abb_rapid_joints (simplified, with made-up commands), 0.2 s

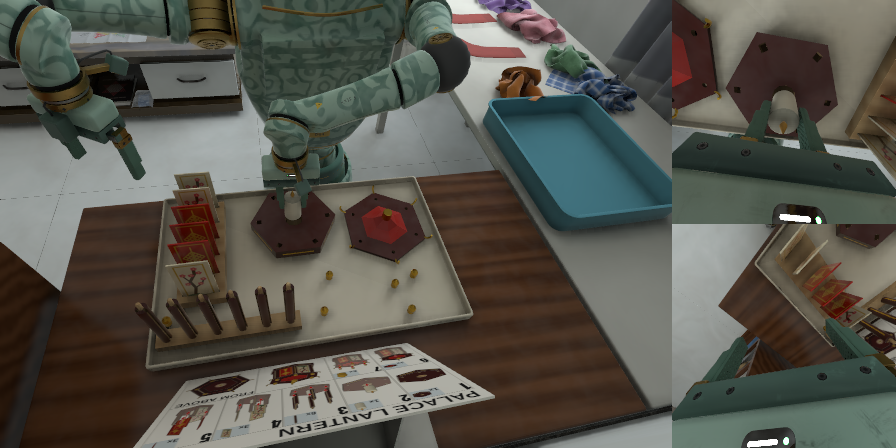R joints 150 74 -118 105 -120 129 -164, 449 -418 267, 0 1 -100, 53 85 1, 110. L joints 116 -9 -108 84 129 -86 110, 438 -111 95, 1 1 -100, -9 -100 -1, 36. Torso joints 215. Base. Camera 954 -164 721, -57 17 -80, 20 98 7
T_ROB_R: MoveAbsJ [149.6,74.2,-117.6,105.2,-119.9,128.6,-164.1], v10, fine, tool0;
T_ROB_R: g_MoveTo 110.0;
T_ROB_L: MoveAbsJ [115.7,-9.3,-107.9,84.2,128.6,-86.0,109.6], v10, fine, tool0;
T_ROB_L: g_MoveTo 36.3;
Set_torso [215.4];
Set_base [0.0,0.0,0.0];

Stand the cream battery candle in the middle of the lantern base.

T_ROB_L: MoveAbsJ [114.7,-9.3,-108.5,84.4,127.4,-85.2,109.6], v50, fine, tool0;
T_ROB_L: g_MoveTo 26.7;
Set_base [0.0,0.1,0.0];
